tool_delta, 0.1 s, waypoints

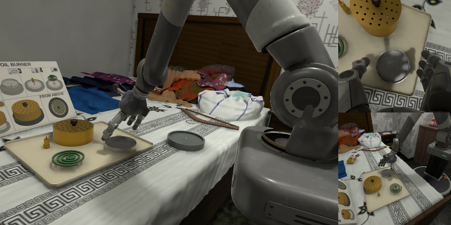R -156 333 858, -40 88 26, 40 -9 91, 135, tips 0 -80 176, 30 78 178, 0 78 178, -30 78 178. Base. Camera 413, 3 28 96, 99 -12 0

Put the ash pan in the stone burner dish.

R491499518501501499501t500499501i500500500m500500500r500500500 B500500500
